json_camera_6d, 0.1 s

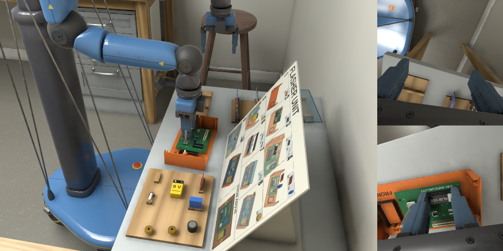R 0 11 1062, 0 79 62, 25 -60 76, 35. L 103 -264 1264, 0 78 62, 100 3 -4, 94. Base. Camera 695, 0 -79 -62
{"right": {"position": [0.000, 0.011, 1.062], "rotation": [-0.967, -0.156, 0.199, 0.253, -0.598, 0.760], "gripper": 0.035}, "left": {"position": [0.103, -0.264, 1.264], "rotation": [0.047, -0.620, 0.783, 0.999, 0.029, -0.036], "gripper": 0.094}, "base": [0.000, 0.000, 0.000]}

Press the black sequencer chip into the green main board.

{"right": {"position": [0.000, 0.027, 1.074], "rotation": [-0.967, -0.162, 0.194, 0.253, -0.601, 0.758], "gripper": 0.000}, "left": {"position": [0.106, -0.262, 1.263], "rotation": [0.047, -0.622, 0.782, 0.999, 0.032, -0.034], "gripper": 0.094}, "base": [0.000, 0.000, 0.000]}
